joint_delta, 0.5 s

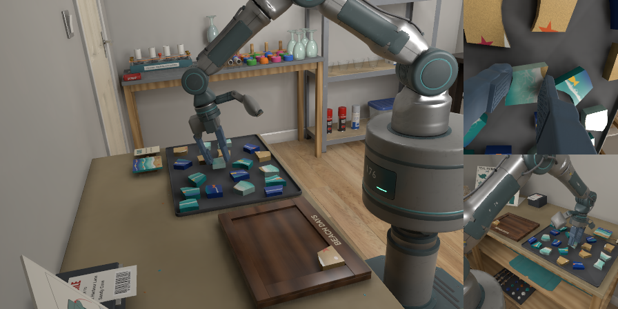R joints 17 48 83 1 62 -89, 588 -165 39, -22 8 -97, -92 31 24, 34. Torso joints 90. Base. Camera 856 877 515, -25 -88 -40, -95 30 -8

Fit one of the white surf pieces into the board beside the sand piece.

R423447554519497564495 B500500500
